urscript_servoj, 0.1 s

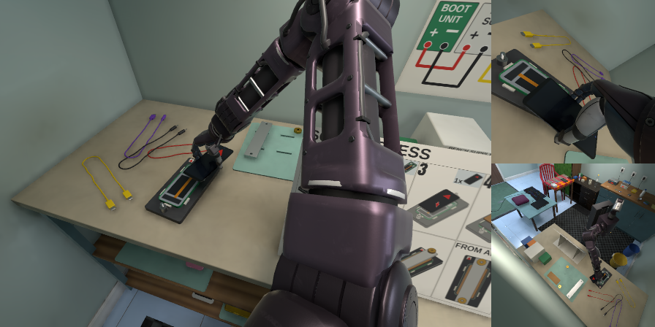R joints -30 132 -12 111 46 -7 80, 461 -369 932, -1 -4 -100, 100 8 -2, 65, tips 13 0 105, 20 77 105, 5 77 105, -9 36 47, -18 36 42. Torso joints 637. Base. Head -53 44. Camera 100 -67 1364, 43 -57 -70, -80 -60 0
servoj([-0.5281, 2.3027, -0.2122, 1.9387, 0.8100, -0.1215, 1.3955])
rq_move(48)
set_thumb([0.013, 0.000, 0.105])
set_index([0.020, 0.077, 0.105])
set_middle([0.005, 0.077, 0.105])
set_ring([-0.009, 0.036, 0.047])
set_little([-0.018, 0.036, 0.042])
set_torso([0.637])
set_base([0.000, 0.000, 0.0000])
set_head([-0.9219, 0.7683])

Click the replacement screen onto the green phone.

servoj([-0.6499, 2.3308, -0.0376, 1.9371, 0.7156, -0.1357, 1.4665])
rq_move(94)
set_thumb([0.013, 0.010, 0.106])
set_index([0.020, 0.072, 0.106])
set_middle([0.005, 0.073, 0.105])
set_ring([-0.009, 0.035, 0.047])
set_base([0.000, 0.000, 0.0003])
